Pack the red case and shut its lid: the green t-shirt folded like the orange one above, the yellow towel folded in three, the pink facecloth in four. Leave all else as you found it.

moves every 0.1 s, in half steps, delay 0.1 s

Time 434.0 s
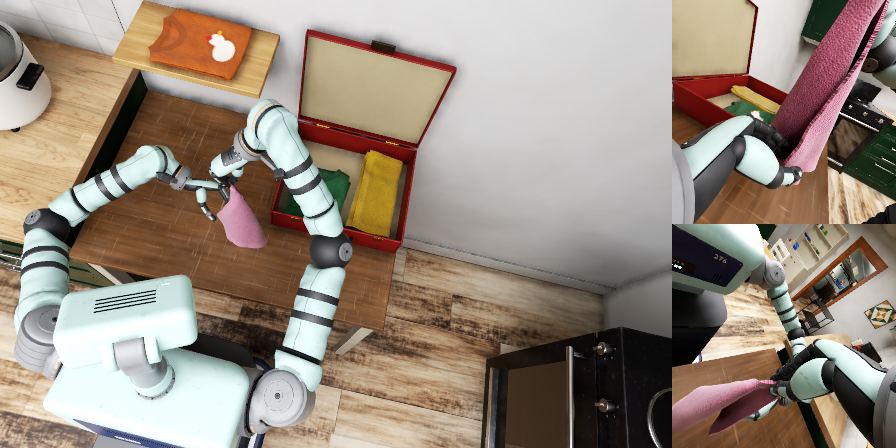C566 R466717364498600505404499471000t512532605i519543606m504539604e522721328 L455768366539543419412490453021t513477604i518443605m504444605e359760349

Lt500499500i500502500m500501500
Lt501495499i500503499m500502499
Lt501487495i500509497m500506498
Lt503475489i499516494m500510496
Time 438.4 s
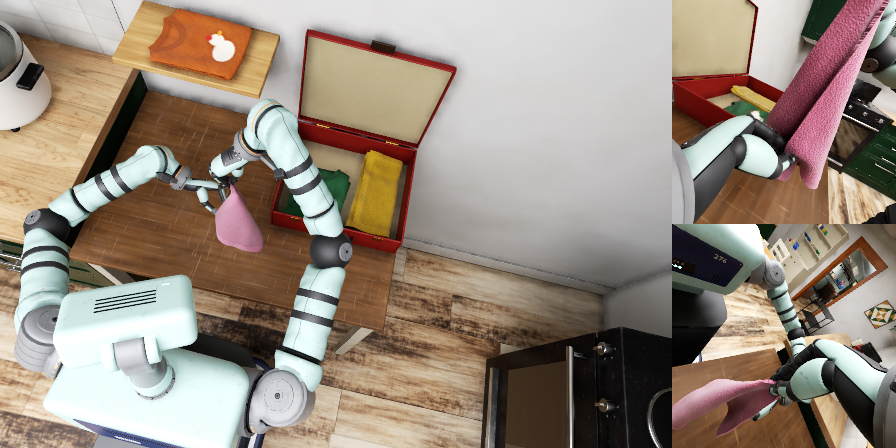C566 R466717364498600505404499471000t512532605i519543606m504539604e522721328 L455768366539543419412490453000t515460601i518454605m504459603e359760349

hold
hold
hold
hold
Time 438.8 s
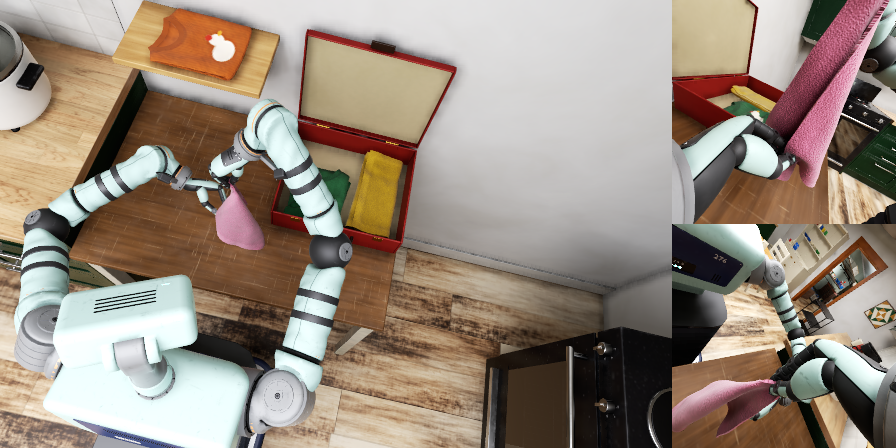C566 R466717364498600505404499471000t512532605i519543606m504539604e522721328 L455768366539543419412490453000t515460601i518454605m504459603e359760349

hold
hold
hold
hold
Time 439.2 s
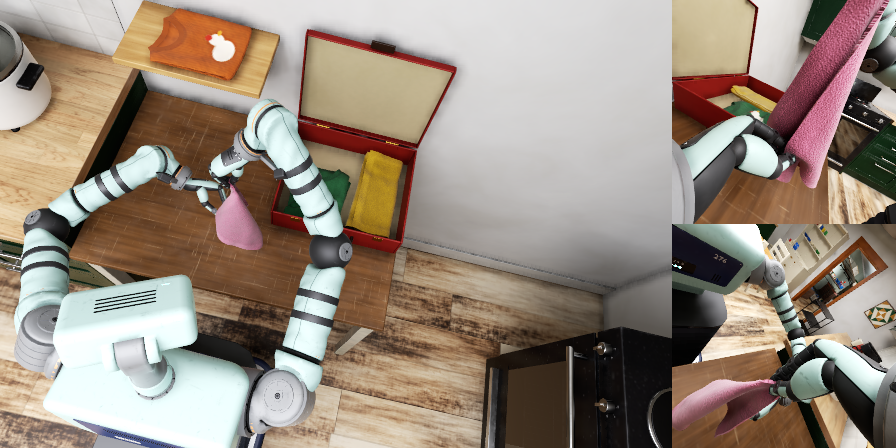C566 R466717364498600505404499471000t512532605i519543606m504539604e522721328 L455768366539543419412490453000t515460601i518454605m504459603e359760349

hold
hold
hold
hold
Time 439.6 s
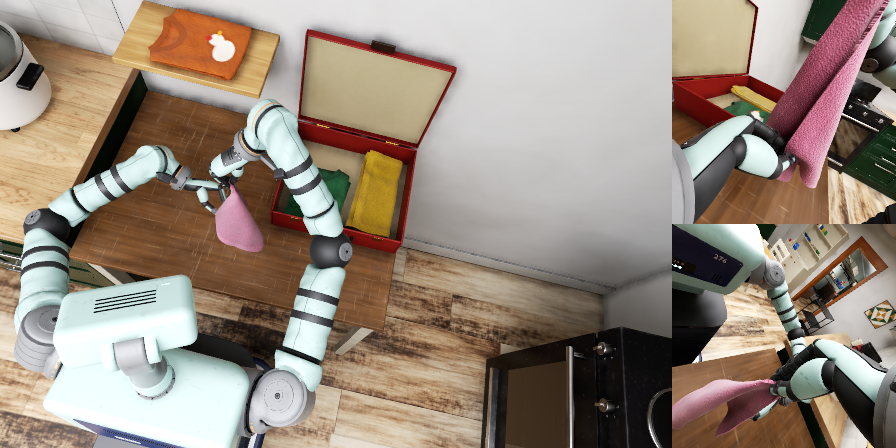C566 R466717364498600505404499471000t512532605i519543606m504539604e522721328 L455768366539543419412490453000t515460601i518454605m504459603e359760349

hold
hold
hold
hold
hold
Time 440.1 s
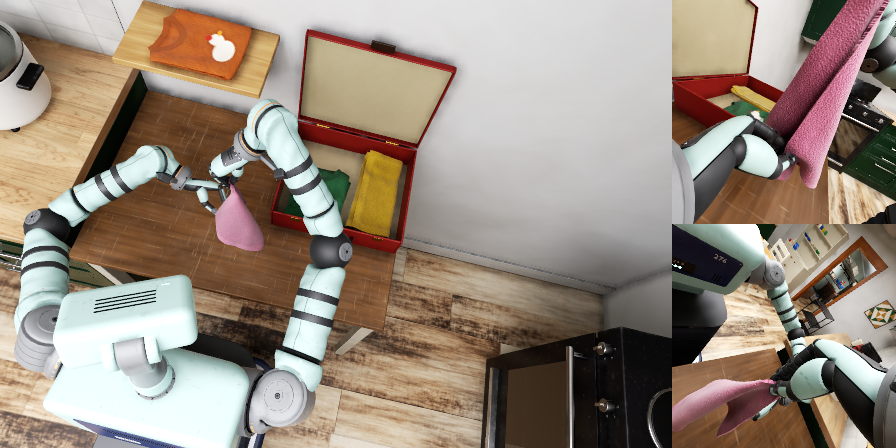C566 R466717364498600505404499471000t512532605i519543606m504539604e522721328 L455768366539543419412490453000t515460601i518454605m504459603e359760349

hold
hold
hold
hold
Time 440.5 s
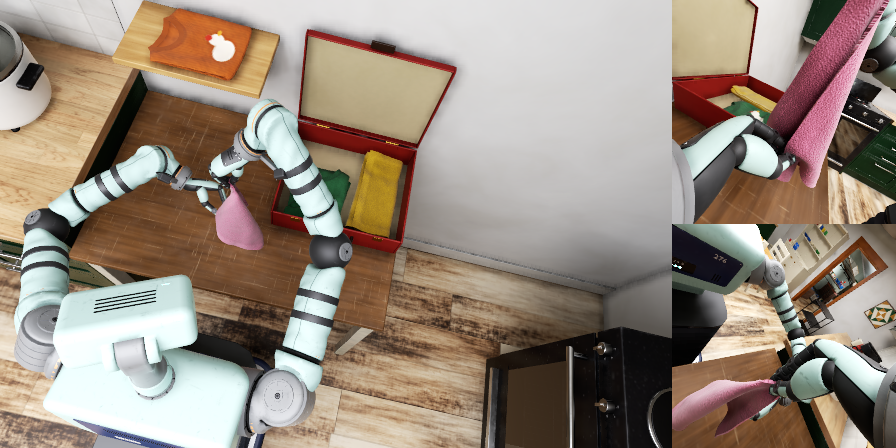C566 R466717364498600505404499471000t512532605i519543606m504539604e522721328 L455768366539543419412490453000t515460601i518454605m504459603e359760349

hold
R500500496498508499500 L492496497504498500500
R502504494498518499500e503514502 L482494498508494503500
R502504494498522499500 L478494498507492504500
R502504494497520501500 L478492500507492504500
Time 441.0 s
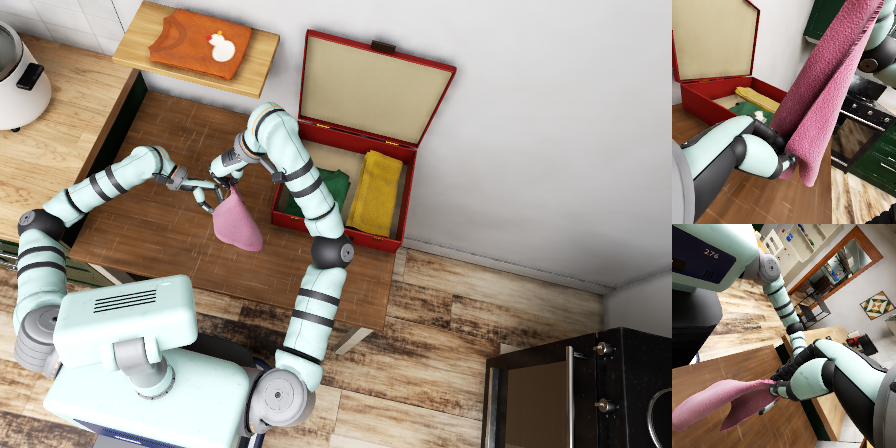C566 R466718363499600504402500482000t512532605i519543606m504539604e523723328 L452768366541547422414490449000t515460601i518454605m504459603e355758347

R502506494497520501500 L480492502508494503500
R500506496498522499500 L480494502508494503500
R500504496498520499500 L480494502505492503500
R502504494496520500500 L479492499507492504500
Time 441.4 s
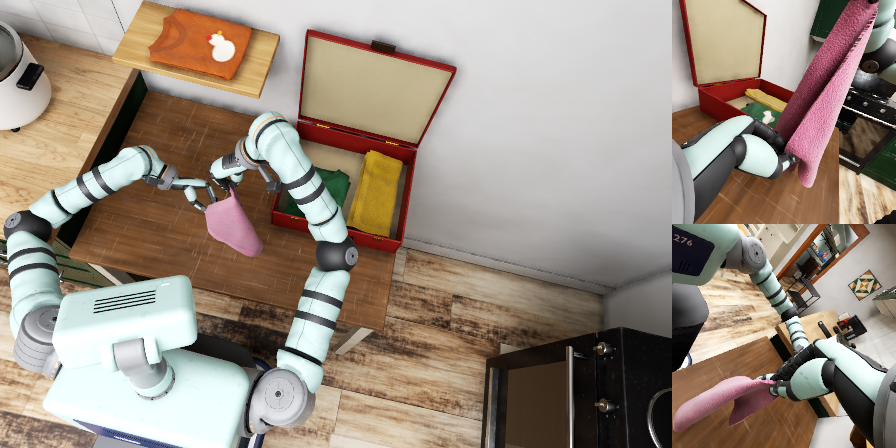C566 R466720363500600503400500496000t512533605i519543606m504539604e525725327 L448767367543552426417491445000t515460601i518454605m504459603e351757346

R502504494496520500500 L481492497508492503500
R502504494498520499500 L482492498508492503500
R502504494497522501500e506516499 L481492500507494504500
R502504494497522501500 L481490500507494504500
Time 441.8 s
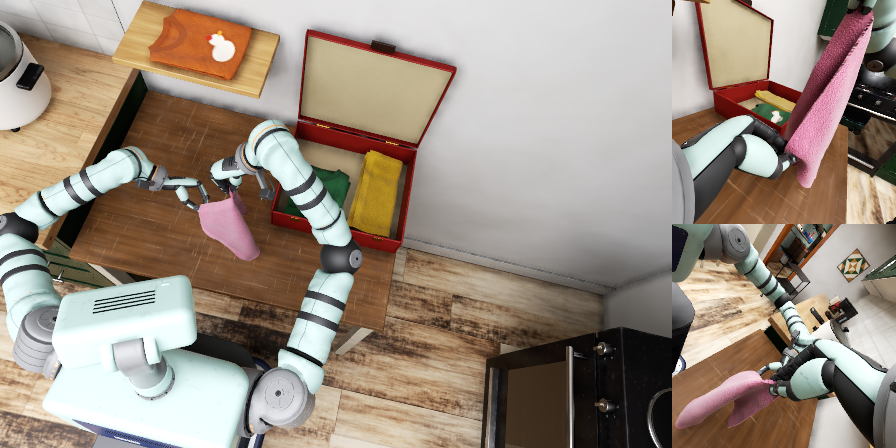C566 R466722362500600499401500514000t513533605i519543606m504539604e528727326 L443766368547557433421492439000t515460601i518454605m504459603e345754342

R500504496499520502500 L482490498507492504500
R502504497499520502500 L482490498507492504500
R503504495497520501500 L482490498507492504500
R502504494497520501500 L482490498507492504500
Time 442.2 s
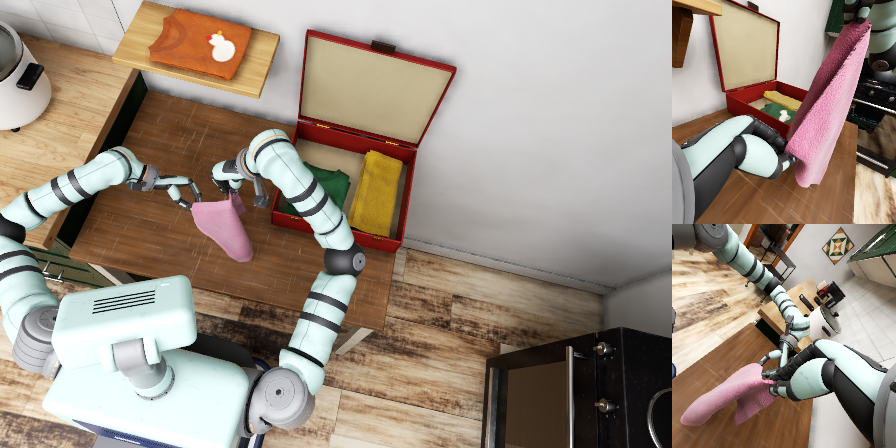C566 R466723362500600498404500529000t513533605i519543606m504539604e531729325 L439765368549562439425493434000t515460601i518454605m504460603e340750340

R502504494497522501500 L482490498507492504500
R502506494497522501500 L483488496506492506500
R502504494499520502500 L485488498506492506500
R503504495499520502500 L485488498505492503500
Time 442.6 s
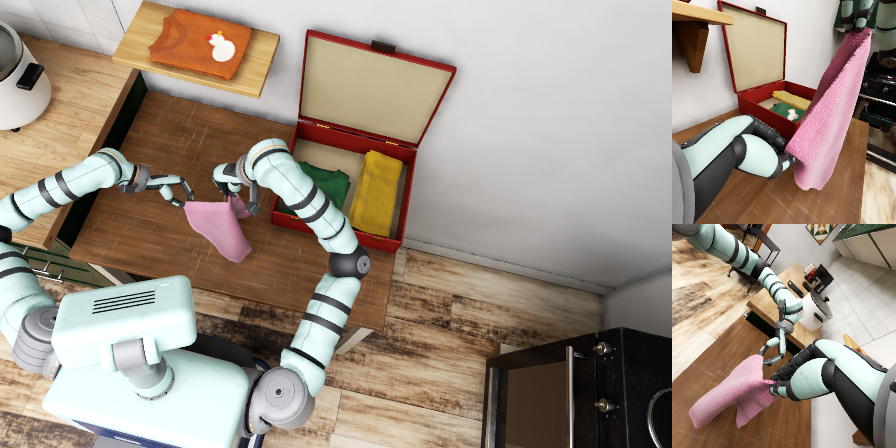C566 R466725361499600496410500543000t513533605i519543606m504538604e533729324 L436763369550566444429494430000t515460601i518454605m504460603e337747338

R503504495497522501500 L485488498507492504500
R500504496497520501500 L485488498507492504500
R500504496499520502500 L485488498506492506500
R502504494499522502500e507508497 L485486498506492506500
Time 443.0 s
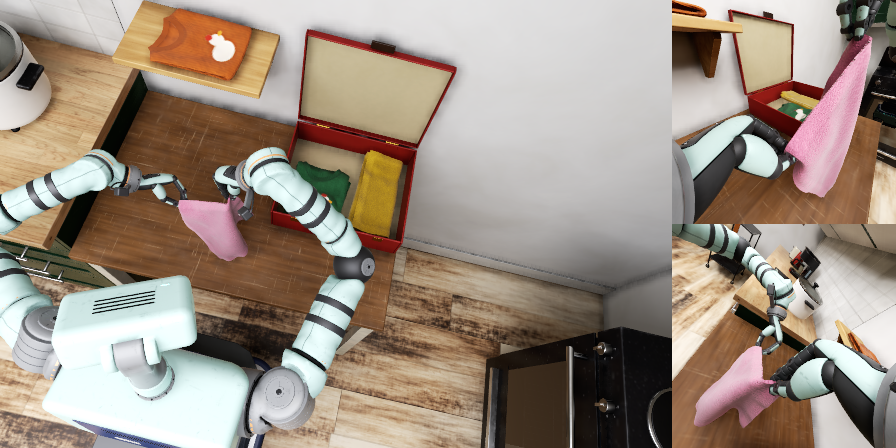C566 R466726361497600495417501556000t513533605i519543606m504538604e536729323 L432761369551570450434495425000t515460601i518454605m504460603e333743335

R502504494499522502500 L485486498506492506500
R502504494499520502500 L486486496506492506500
R502504494499520502500 L488484497506492506500
R503504495499520502500 L488484497506492506500
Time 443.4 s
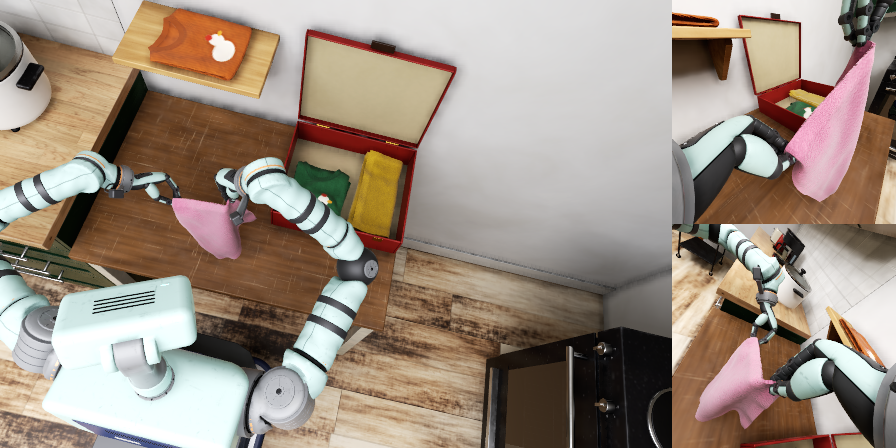C566 R466728360495600495429500571000t513533605i519543606m504538604e538729322 L428759369551575457440495420000t515460601i518454605m504460603e329737331

R503504495498520503500 L488486497506492506500
R502504494498520503500 L488484497506492506500
R503504495499522502500 L489484498504492505500
R503504495499522502500 L490484496504492505500
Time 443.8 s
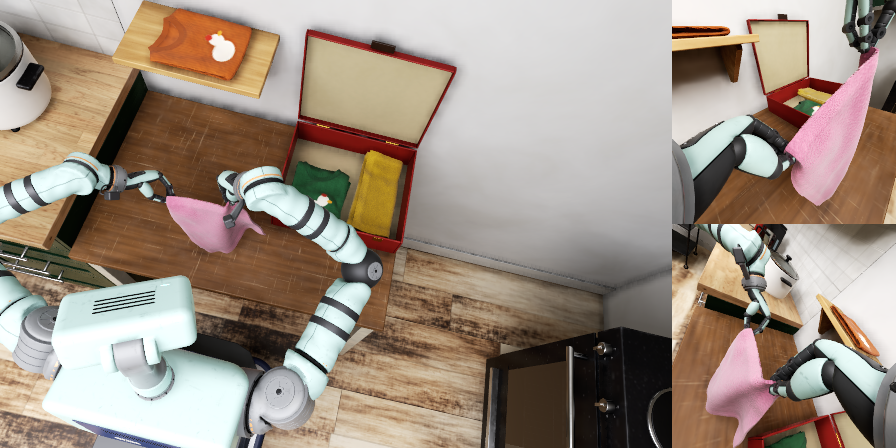C566 R466730359492600494440500580000t513533605i519543606m504538604e540728321 L425756369550578463444496417000t515460601i518454605m504460603e327734329

R502504494499520502500 L489484495506492506500
R502504494499520502500 L490484496506492506500
R502504494499520502500 L490482496506492506500
R502504494501520503500e504500498 L490482496505492508500
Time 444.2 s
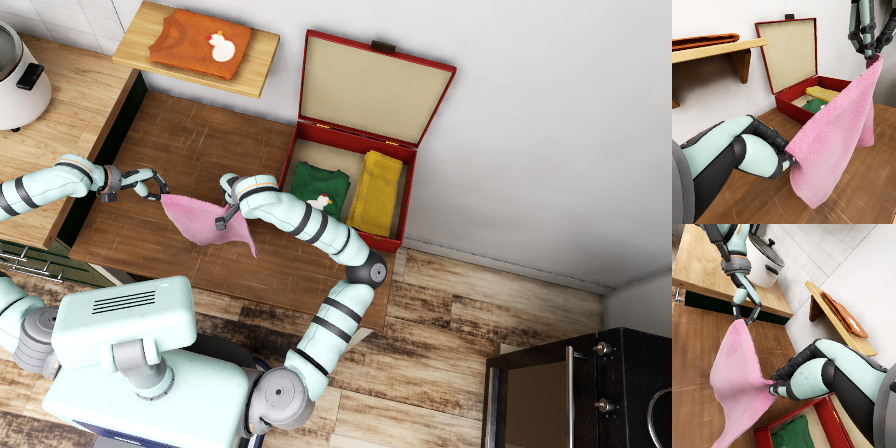C566 R466731359490599495453500588000t513533605i519543606m504538604e542726320 L423754369549582469450497414000t515460601i518454605m504460603e326729327

R502504494501522503500 L490482496505492508500
R503504495499522502500 L490482496506492506500
R503504495499520502500 L493482496504492505500
R502504494501520503500 L493482496503492507500
